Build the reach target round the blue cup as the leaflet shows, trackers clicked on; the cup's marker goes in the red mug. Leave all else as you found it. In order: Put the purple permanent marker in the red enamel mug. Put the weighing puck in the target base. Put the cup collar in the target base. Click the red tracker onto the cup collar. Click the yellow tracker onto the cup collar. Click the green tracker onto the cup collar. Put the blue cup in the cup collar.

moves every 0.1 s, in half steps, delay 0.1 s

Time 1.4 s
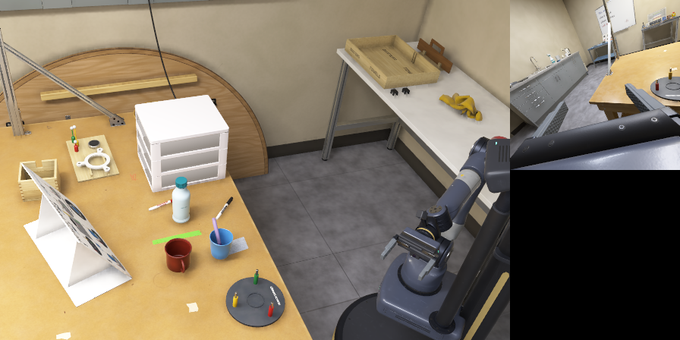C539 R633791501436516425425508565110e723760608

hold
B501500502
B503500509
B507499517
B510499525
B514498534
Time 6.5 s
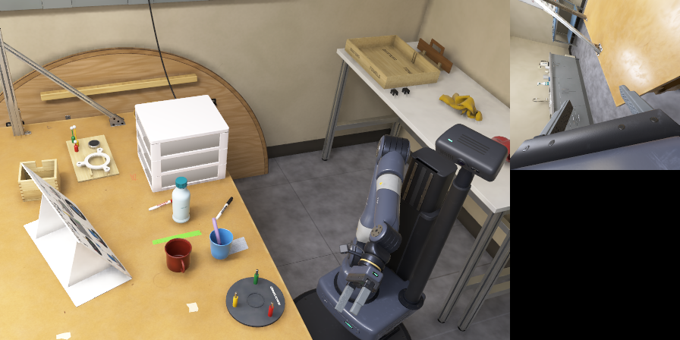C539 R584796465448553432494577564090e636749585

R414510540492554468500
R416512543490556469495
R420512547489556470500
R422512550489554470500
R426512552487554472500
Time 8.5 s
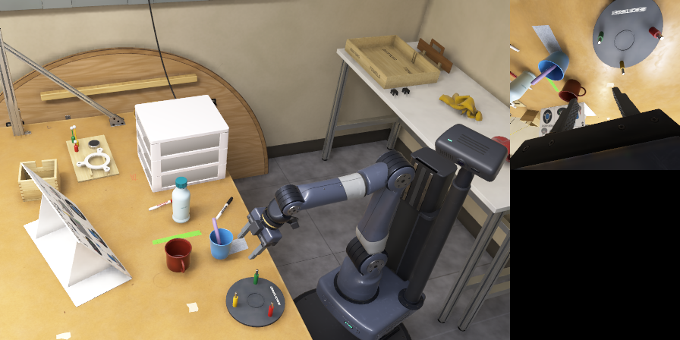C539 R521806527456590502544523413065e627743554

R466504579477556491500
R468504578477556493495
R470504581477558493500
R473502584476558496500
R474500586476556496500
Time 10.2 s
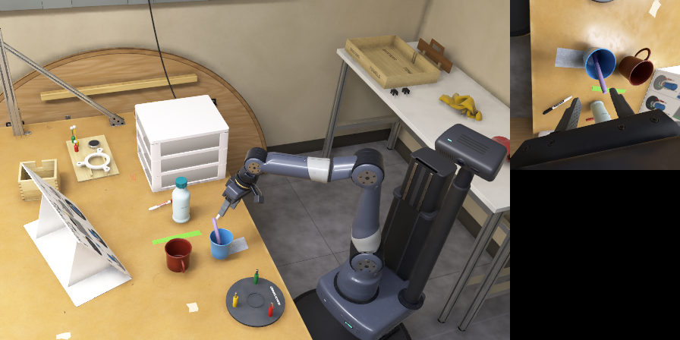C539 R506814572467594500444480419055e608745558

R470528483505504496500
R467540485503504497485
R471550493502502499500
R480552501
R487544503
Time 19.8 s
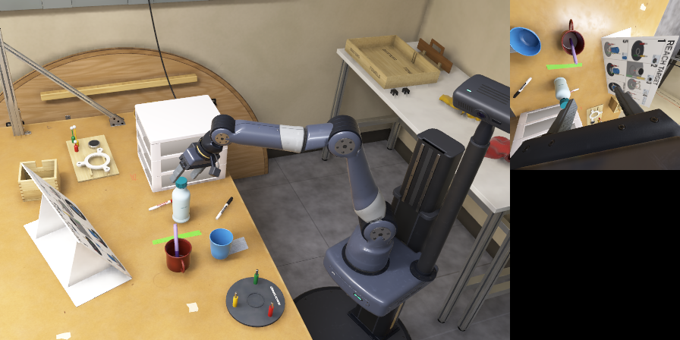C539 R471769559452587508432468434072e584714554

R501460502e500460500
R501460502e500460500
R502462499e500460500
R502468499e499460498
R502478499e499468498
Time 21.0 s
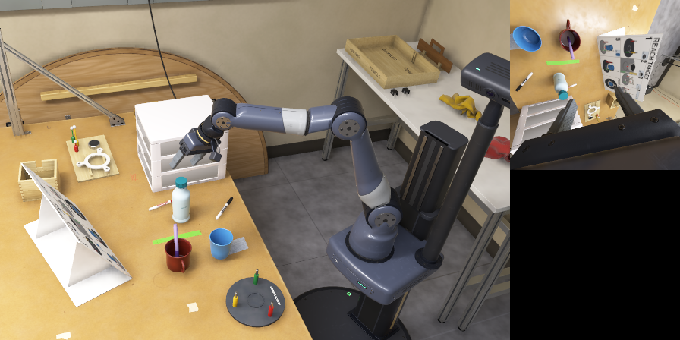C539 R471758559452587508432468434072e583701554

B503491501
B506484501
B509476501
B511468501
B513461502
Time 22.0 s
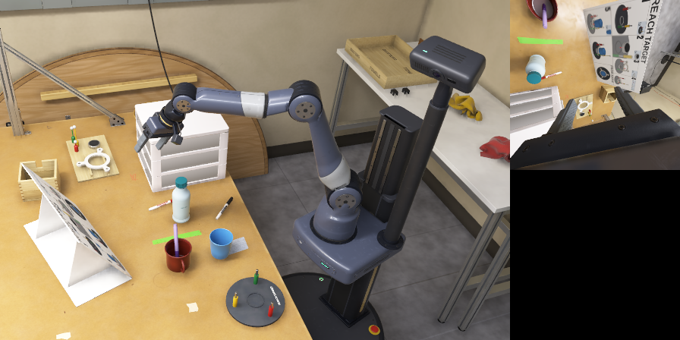C539 R436758579452587507433468433072e549701576

B523436503
B523434503
B523434503
B523435503
B523437503
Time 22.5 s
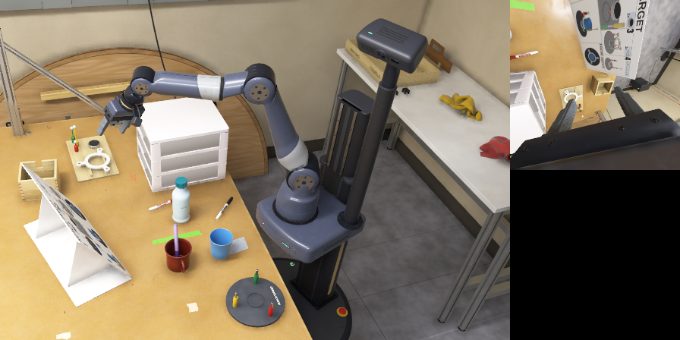C539 R404758597452587506434468432072e517701595

B522438503
B520442503
B519446503
R504496499 B517452502
B515457502
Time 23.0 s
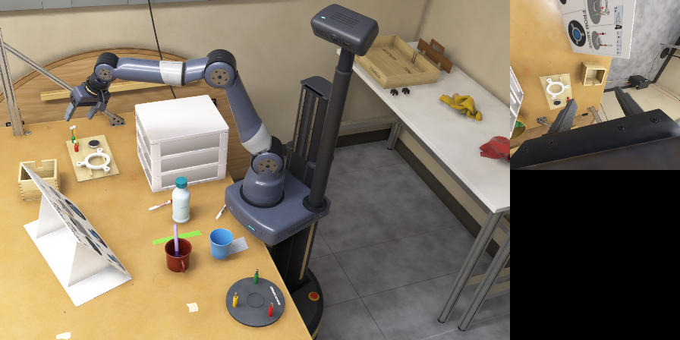C539 R376758612452587506435468431072e489701611

B513464502
B510471501
B507479501
B505486501
hold
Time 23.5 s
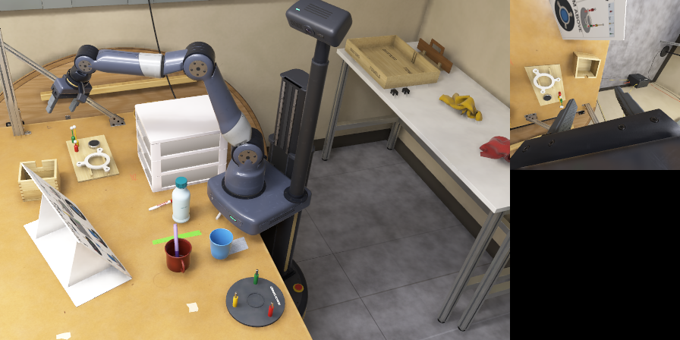C539 R363757619452587506435468431072e476701619

hold
hold
hold
hold
R502512512502500499500
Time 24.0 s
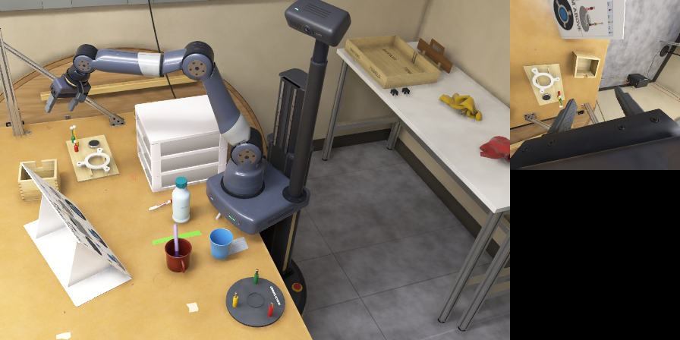C539 R363757619452587506435468431072e476701619

R503526526
R504546546502502496500
R505562563504502492500
R504574571505502491500
R504578574506504492500
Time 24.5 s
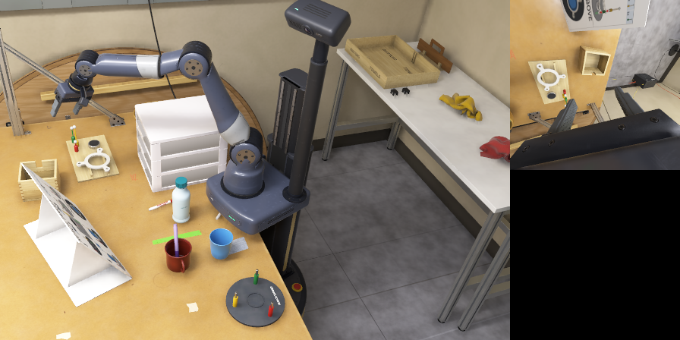C539 R364771632457590509433474431072e472703623

R505578576505504493500
R508580576504502492500
R507578575506502492500
R505578573506504492500
R504578574505504491500
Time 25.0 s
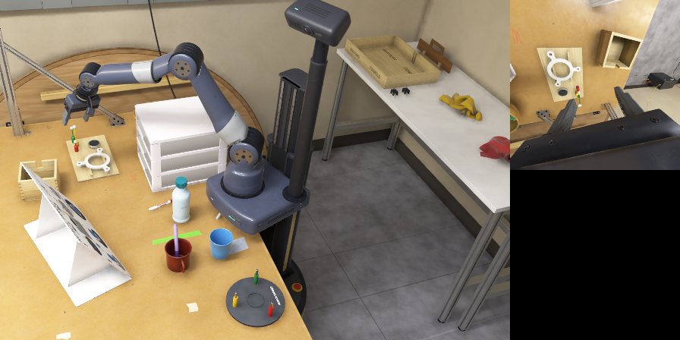C539 R365791651463592514430482431072e466707629

R505578576504502492500
R507578575505502493500
R507578575506504492500
R507578575505504491500
R507578575505502491500
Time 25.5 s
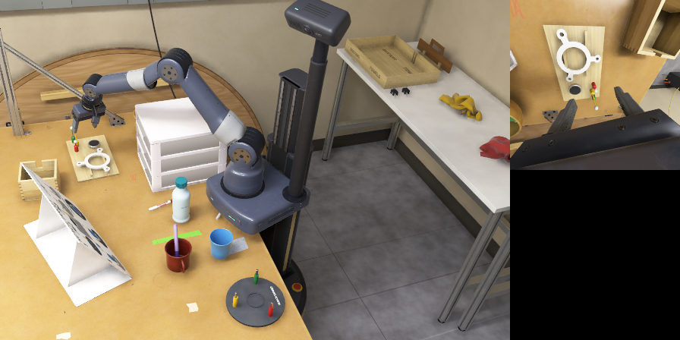C539 R366815673472594519426492433072e454720640

R507576575505502493500
R505576573505502493500
R506574570505502493500
R505570566503502495500
R504552549503502497500
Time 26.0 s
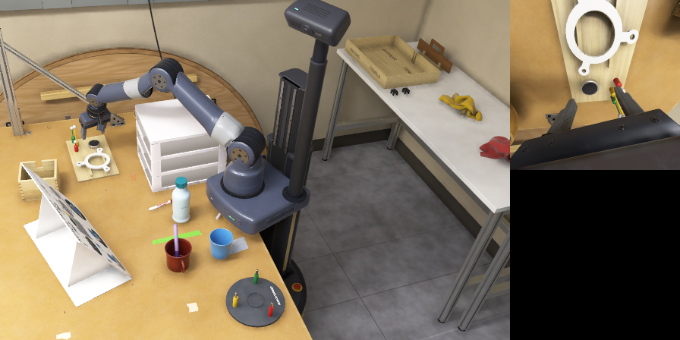C539 R367836693479595523425499434072e446736651

R504532533
R501514514
R501504504500500500500
hold
hold
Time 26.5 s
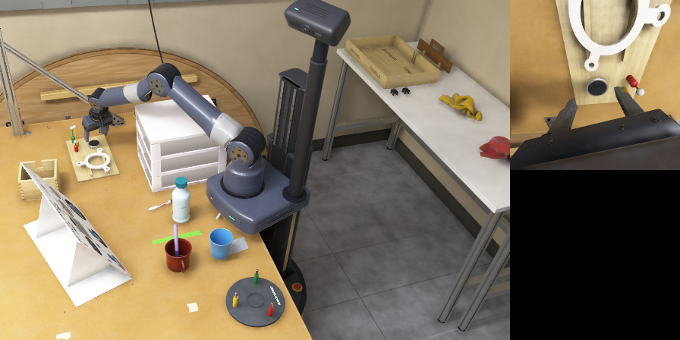C539 R367841697480595523424500435072e445740654

hold
hold
R503496500
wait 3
R496510498
R490524500
R488538504
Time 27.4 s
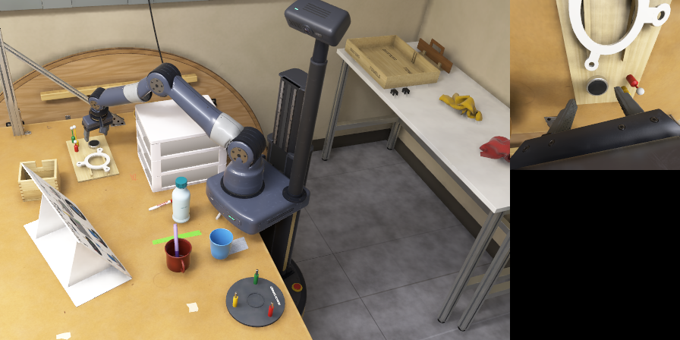C539 R366843697480595523424500435072e444743654

R488542507
R492534506
R497520505
R500506503
R502502499
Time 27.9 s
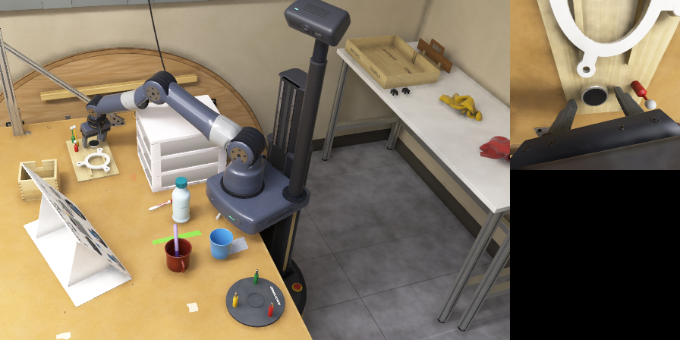C539 R364851699480595523424500435072e441750656

hold
R502498499500500500460
R502498499500500500460
R502498499500500500460
R502498499500500500460
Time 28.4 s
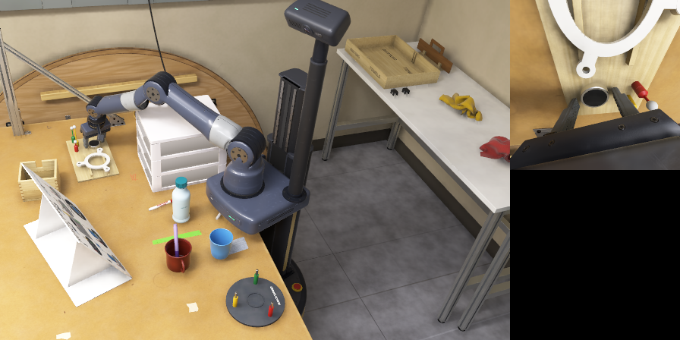C539 R364851699480595523424500435055e441750656

R502498499500500500460
R503498500500500500490
R503498500500500500490
R502498499500500500490
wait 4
R502482499
R503462497500498500500
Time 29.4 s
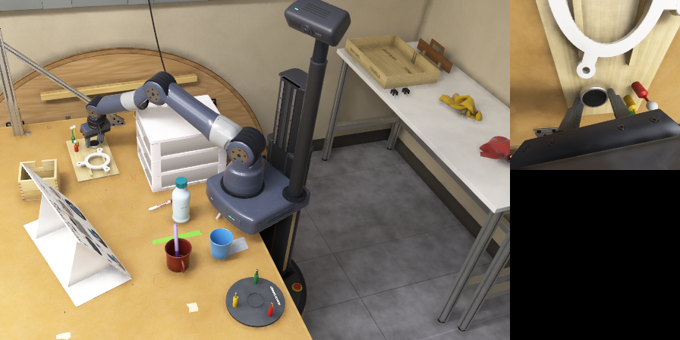C539 R364851699480595523424500435048e441750656

R507436489501492502500
R514418476500484500500
R525410454500472500500
R535412435500464500500
R542412425500460500500
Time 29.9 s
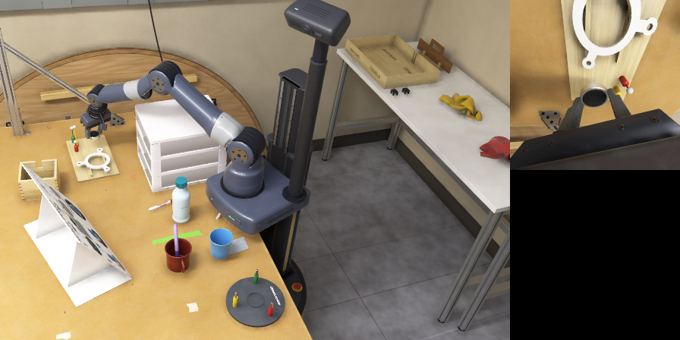C539 R368832692476595520436500423048e450730650

R545412422499458498500
R545416422499458498500
R546418421500456500500
R547422418502458499500
R550426413500458497500
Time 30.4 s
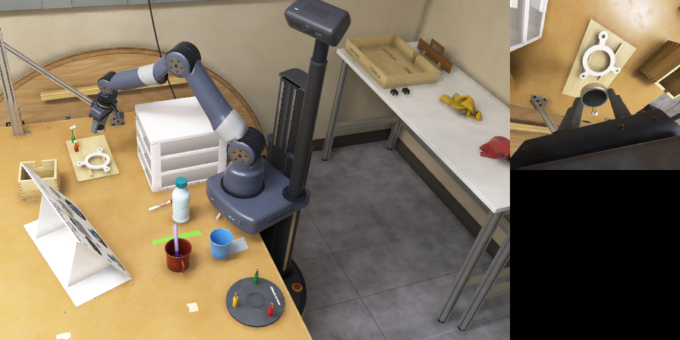C539 R380809671470595509471500404048e467708639

R556450408499458498500
R562474403499458498500
R566488397500456500500
R570496396500456500500
R571500398499458498500
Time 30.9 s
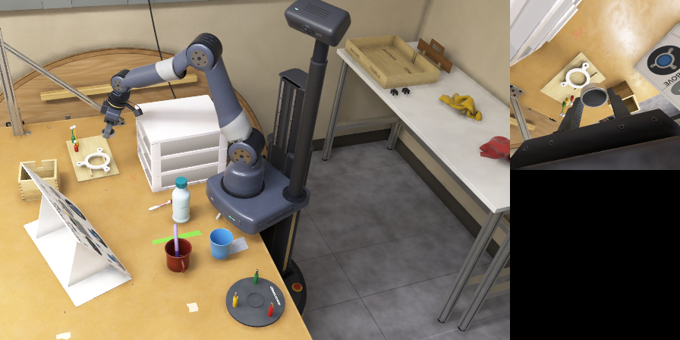C539 R394800647469595499507501400048e481698630

R571500398499458498500
R574502398499458498500
R577506401499458498500
R578508403499456498500
R579508404500456500500
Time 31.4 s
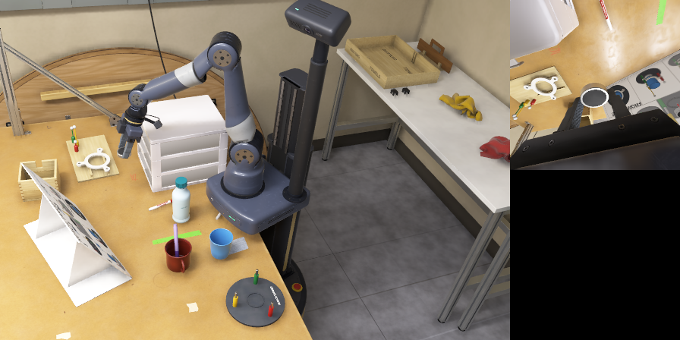C539 R416800618473595486548501412048e500692621

R581508403500458500500
R582508405499458498500
R581508406499458498500
R582508407499456498500
R584510410499456498500
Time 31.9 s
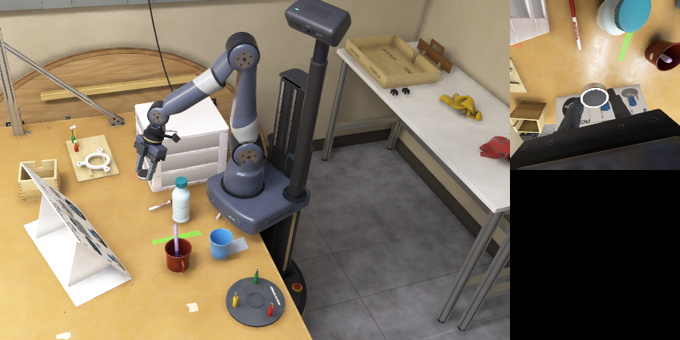C539 R436803594479595478576501435048e510690619

R588510408499458498500
R589508410499458498500
R587508411499456498500
R587508411499456498500
R590512411497458497500
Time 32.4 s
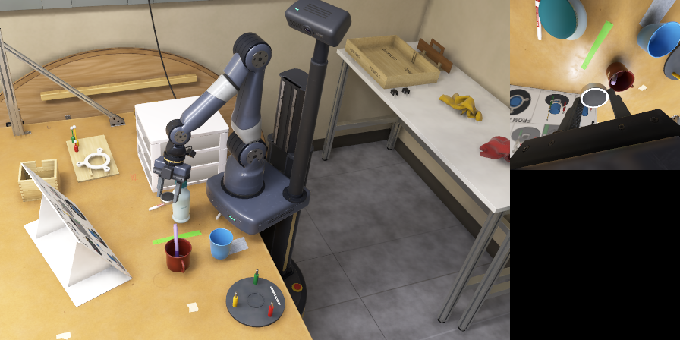C539 R462805568491595471597501474048e517689618

R592518417497458497500
R595524420499456498500
R595528423499456498500
R596530424499458498500
R597530426499458498500
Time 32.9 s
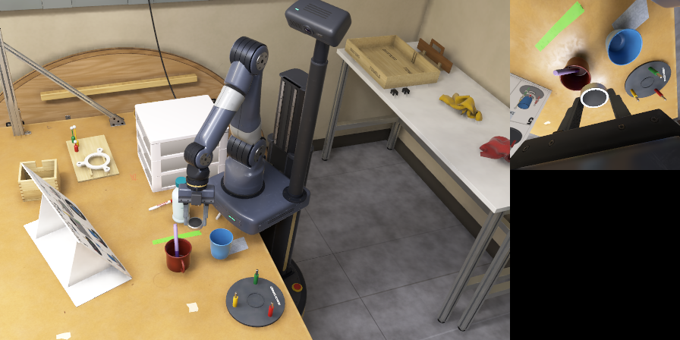C539 R487812547503595470599501514048e513690609

R597530426499456498500
R594530426499458498500
R596532427499458498500
R595538430499456498500
R591546434499458498500
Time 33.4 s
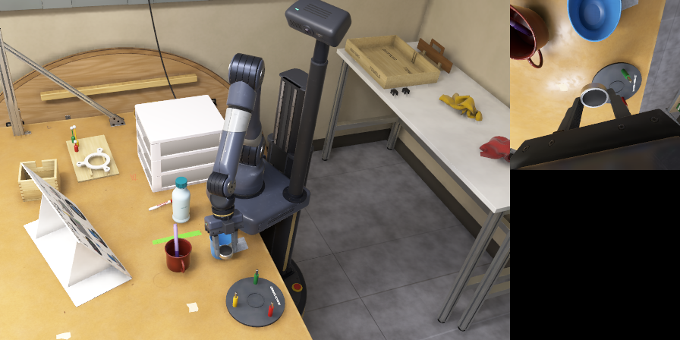C539 R513820528515596474586501552048e514696588

R583564437499460498500
R572578446499466498500
R555586460499478498500
R538586471
R523568484
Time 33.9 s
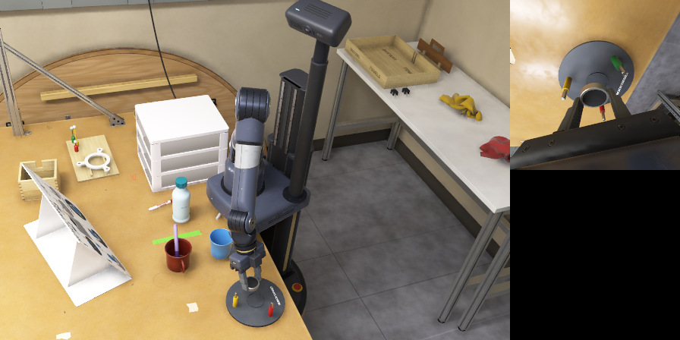C539 R532840514522595480567500574048e520710563

R514546491
R506524495
hold
hold
hold
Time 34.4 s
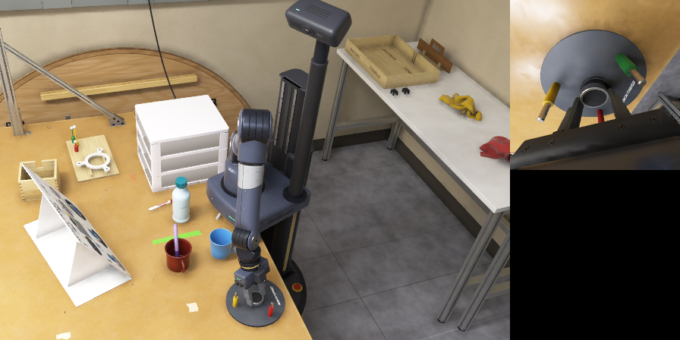C539 R535849512522595479567501574048e521715557

hold
R500500503
R498500504
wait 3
R501500504
R504502507
R502504506502494499500
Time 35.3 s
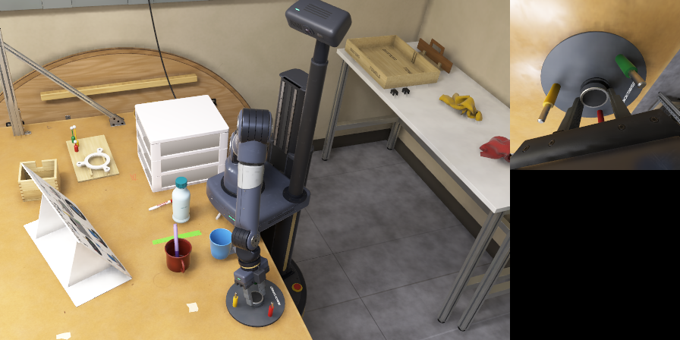C539 R535849512522595479567501574048e521715557

R501506502502488499500
R498508501500486500500
R500506503498486501500
R500502503500484500500
R500504503500484500500
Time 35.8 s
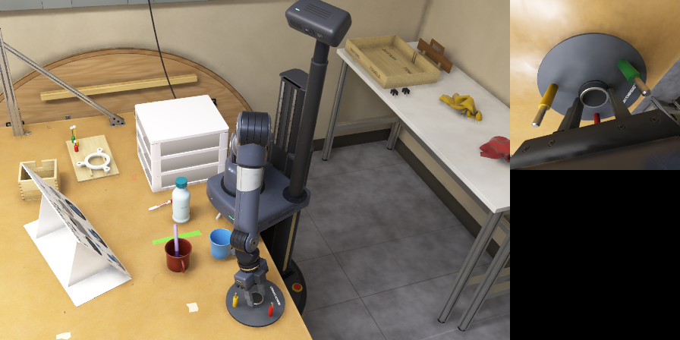C539 R535850513525595482559500581048e520716556

hold
R500502503498496501500
hold
hold
R500504503500500500514
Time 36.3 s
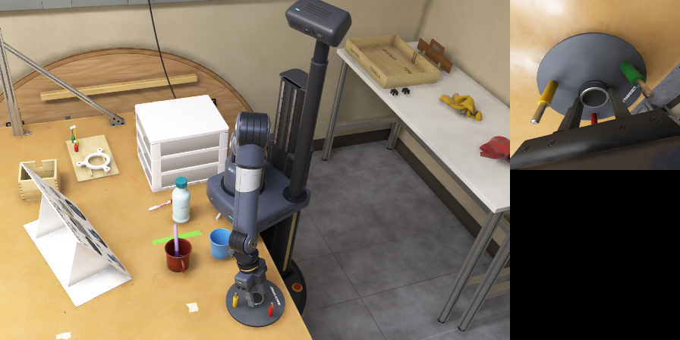C539 R535850513526595483553500585048e519717555

hold
hold
hold
hold
R498498501
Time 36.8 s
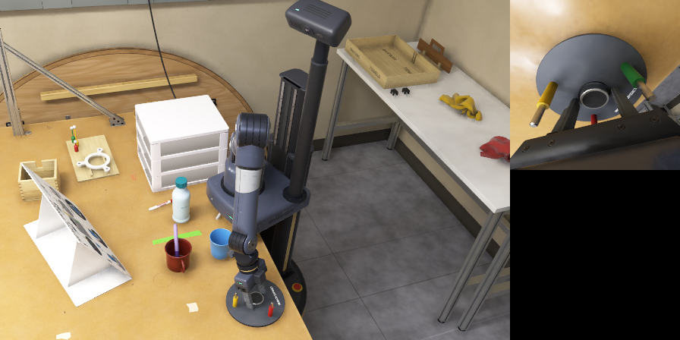C539 R535851513526595484553500585062e519717555

hold
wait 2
R497482503
R494464505
R491448508
R491434508
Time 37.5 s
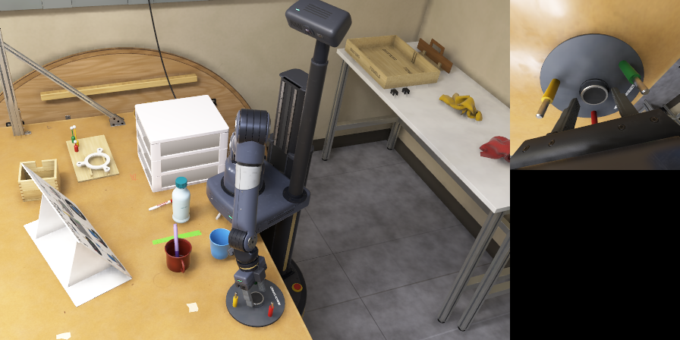C539 R534846513526595483553500585062e519712560

R494418505
R498404504
R500396503
R498396501
R487398497500502500500
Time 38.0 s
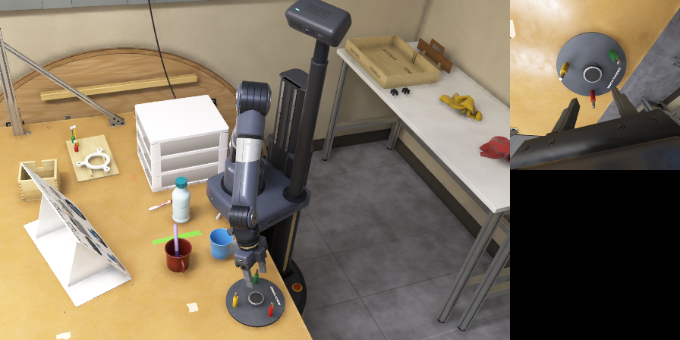C539 R533822514526595483554500584062e519699580

R471406490497506500500
R443432477496514501500
R415454469494520499497
R402466469494522499500
R400468473491522502500
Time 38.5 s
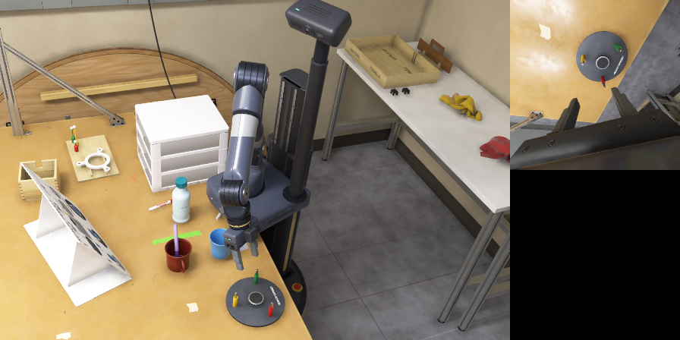C539 R519802508524594477563503578059e514695588

R398468480491522502500
R398468485493522504500
R398468493494520502500
R398468498494520502496
R396470502495522504500
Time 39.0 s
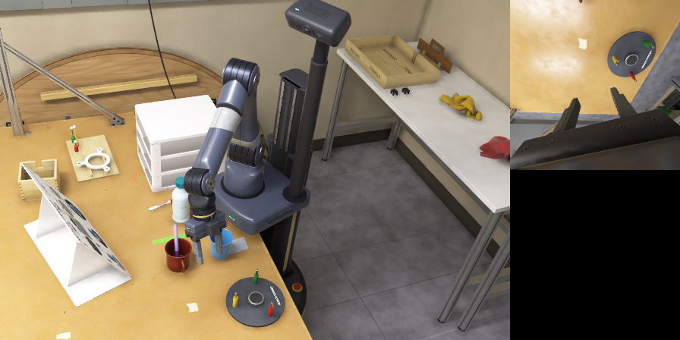C539 R494795504518593468576508565059e508695590

R395470508495522504500
R398472514495520504500
R397472519495520504500
R398474524495520504500
R399476531495522504496
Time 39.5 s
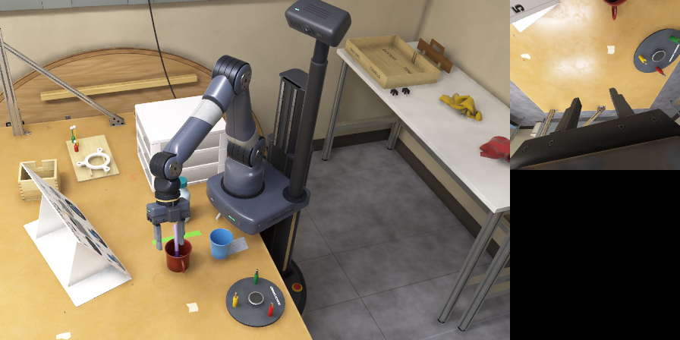C539 R465787506508592461587512548055e502696593

R400478535497522503500
R401480540498520504500
R403482546498520504500
R405482552500520503500
R408484555500520503500
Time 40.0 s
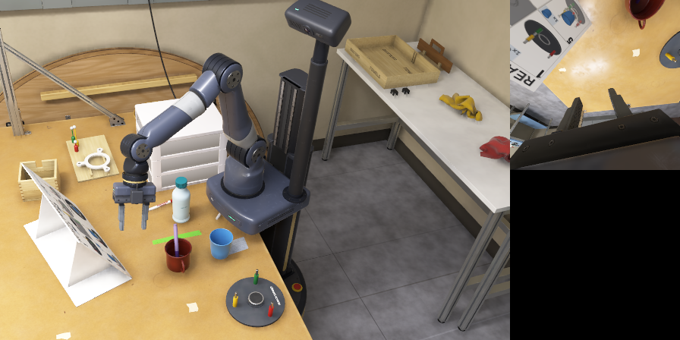C539 R436781517497591458595516528051e493697596

R409486556500520503497
R413488561498520501500
R415490567498520501500
R419492571501520502500
R423496573501520502500
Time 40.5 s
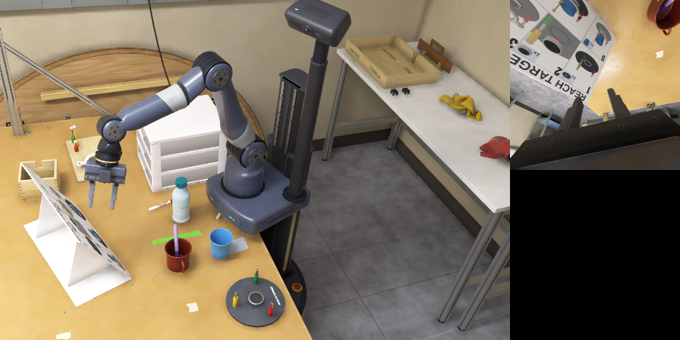C539 R411778533488590458598517510048e486698600

R425498576500520500500
R428498579500520500497
R432502584503520500500
R436504586503518500500
R440506588502518499500
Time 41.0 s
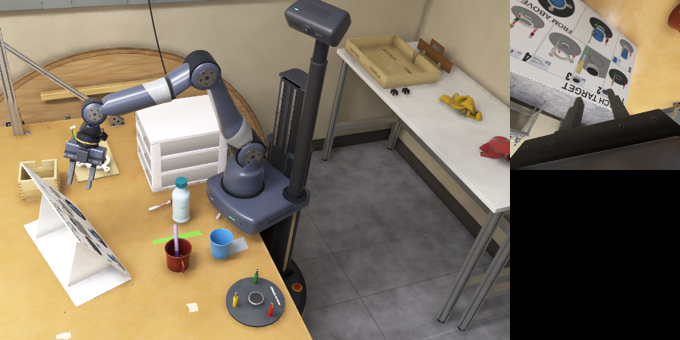C539 R391778554481591462598517492045e477701606

R445508591502520499497
R448508594502520499500
R451512594500518497500
R455512596500518497500
R459514595502518499500
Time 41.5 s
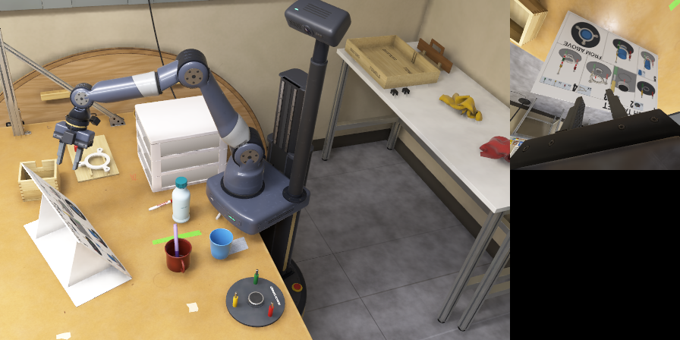C539 R376781579477591466596514475042e469705613

R468514591503516497500
R476514579502514496500
R482510561500512497500
R487508544500508500500
R495504522
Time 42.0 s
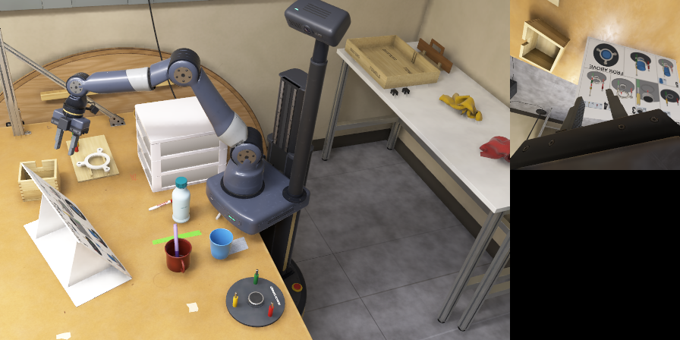C539 R369784600476592470592512462042e464708620

hold
hold
hold
hold
R503498500
R504498499
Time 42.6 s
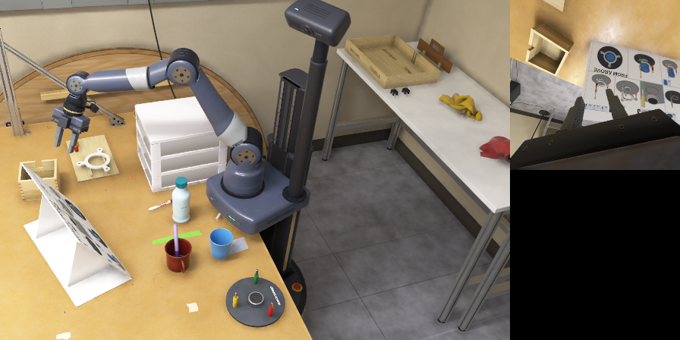C539 R368785602475592470592512462042e464708620

hold
hold
hold
R497502518502504499497
R492506538500508497500
R490512557500510497500
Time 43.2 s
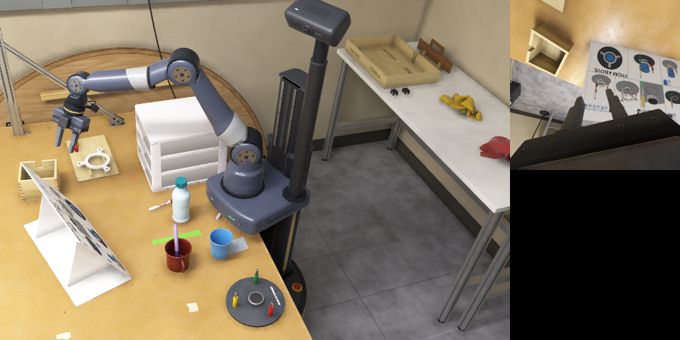C539 R368785604475593472591512460039e464708621

R487516573500512497500
R487520588500514497500
R489524597499516496500
R493524602499518496500
R497526603501518494497
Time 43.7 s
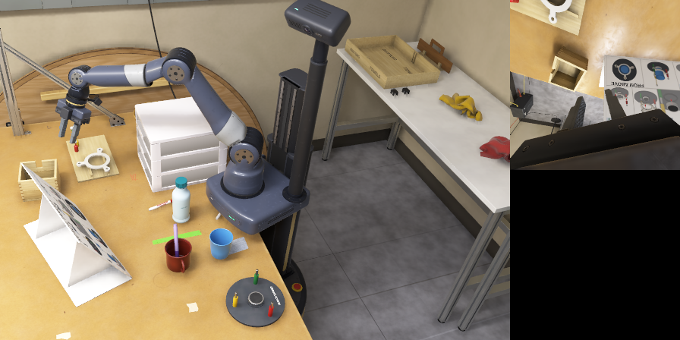C539 R364791627475593474585508448039e459713631

R501526602501516494500
R505528601499516496496
R509528603499518496500
R514530602501518494500
R517530600499516496500
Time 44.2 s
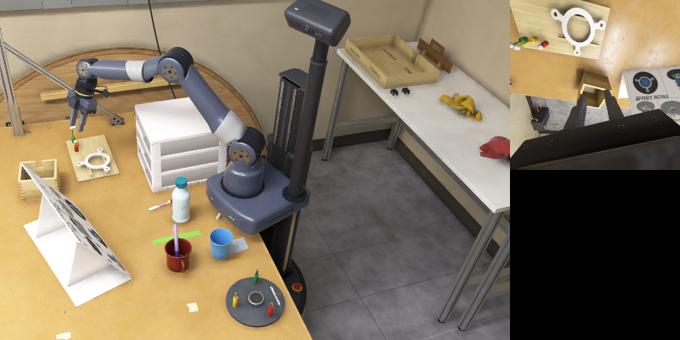C539 R365798655476594477576504435035e456719643

R522530596499516496500
R522538590499516496500
R522546578499514496500
R512560547
R505572516
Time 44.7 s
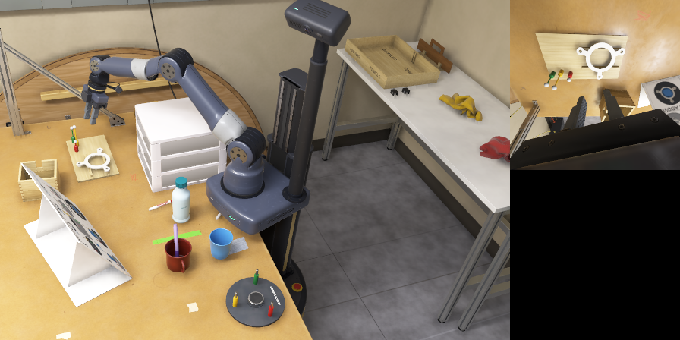C539 R370810679477595479566500425035e454727655

R503578500
R502576499
R502576499
R502574499
R502560499
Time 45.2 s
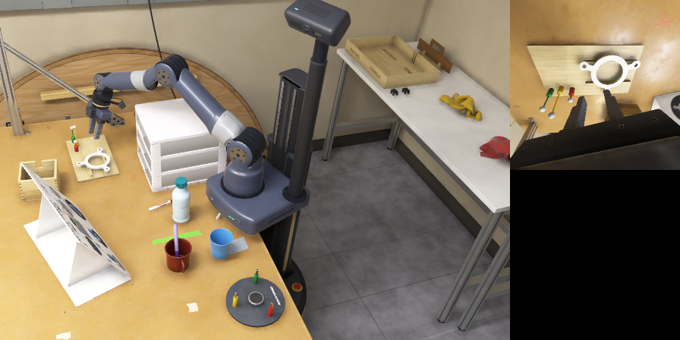C539 R370831680477595479567500425035e449736657

R502540499
R502520499
hold
hold
hold
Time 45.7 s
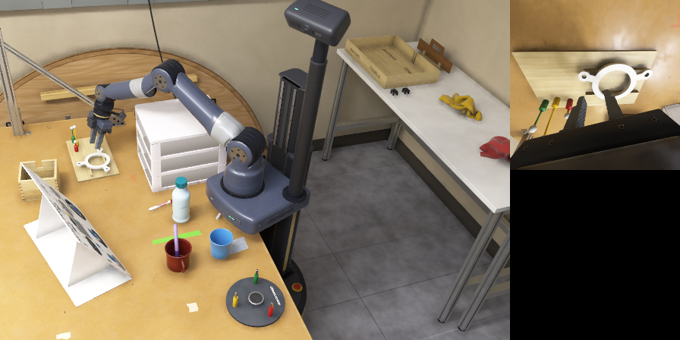C539 R370839679477595479567500425035e448738658

R497512497500502500500
R494528492
R491542486
R489546486
R491538489
R495522494
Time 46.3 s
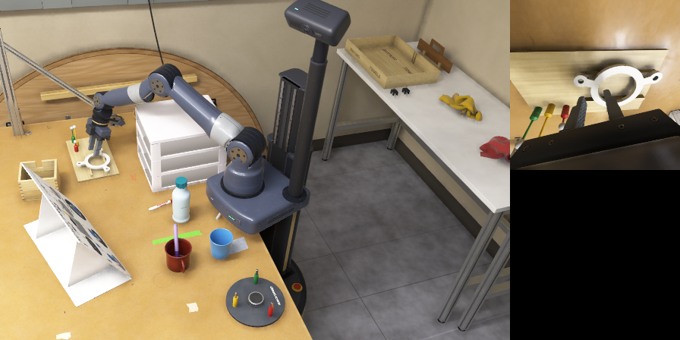C539 R368848677477595479566500425035e444745658

R499508496
R500502497
hold
R503498500500500500466
hold
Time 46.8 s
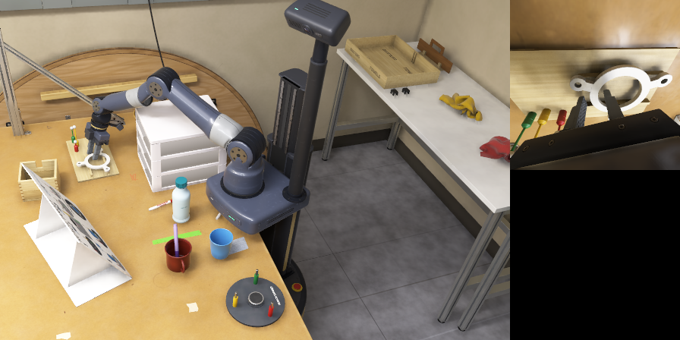C539 R367851676477595480566500425034e443746658

hold
hold
hold
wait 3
R502482499
R499460496
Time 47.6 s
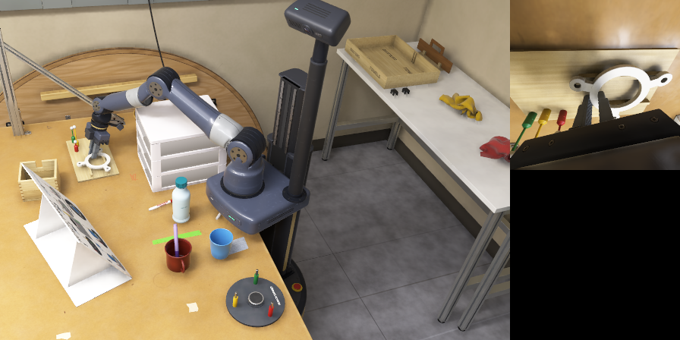C539 R368850676477595480566500425014e444746658

R496438480
R494426458
R498426434
R506432415
R518440408
